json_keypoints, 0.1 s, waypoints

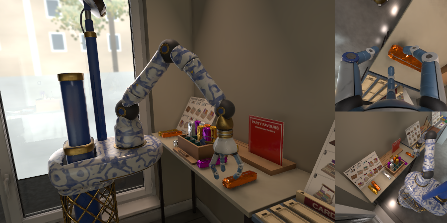R 353 -350 65, 1 0 -100, 100 5 1, 62, tips 0 -39 147, 34 19 146, -34 19 147. Base. Camera -108 -944 449, 36 92 -18, 93 -38 -5
{"arm": {"points": [352.2, -349.7, 184.9, 312.2, -351.9, 64.6, 393.7, -347.6, 65.1], "thumb": [0.0, -39.0, 146.6], "index": [33.6, 19.2, 146.5], "middle": [-33.6, 19.4, 146.6]}, "base": [0.0, 0.0, 0.000]}

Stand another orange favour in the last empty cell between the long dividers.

{"arm": {"points": [352.3, -349.5, 184.8, 312.2, -351.7, 64.6, 393.8, -347.4, 65.1], "thumb": [0.0, -38.8, 146.6], "index": [34.9, 19.5, 147.0], "middle": [-33.9, 19.3, 146.6]}, "base": [0.1, 0.6, 0.000]}
